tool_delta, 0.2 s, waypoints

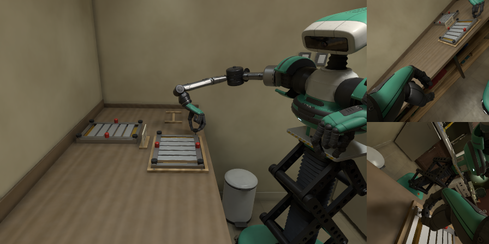R 81 507 1151, -4 95 -30, 99 0 -13, 20, tips 14 27 124, 23 60 125, 7 63 125, -10 42 56, -22 42 51. L 379 288 525, 1 100 0, 98 -1 -22, 16, tips 15 -31 125, 23 -61 126, 7 -62 126, -10 -40 66, -21 -39 59. Base. Camera 573, 1 38 93, 100 -3 0

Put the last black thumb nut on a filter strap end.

R503501508500500500485t502515496i499493498m500493497r500500500l501499501 L500500500500500500501t500500500m500500500r500500500l500500499 B500500500
